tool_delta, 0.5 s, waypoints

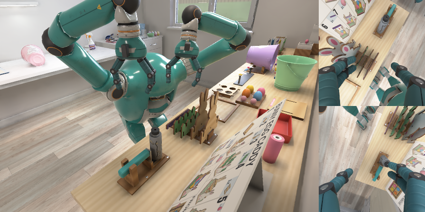R -83 217 500, 0 100 0, 97 0 -23, 81, tips 0 -53 146, 12 45 147, -12 45 147. L 82 254 625, -15 93 -35, -97 -7 22, 80, tips 0 53 146, 12 -44 147, -12 -44 147. Base. Camera 1261, -1 50 87, 100 3 0

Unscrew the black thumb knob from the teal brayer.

R483537529499500578470t500517500i500485500m500485500 L515513527498516530484t500488500i500511500m500511500 B500500500
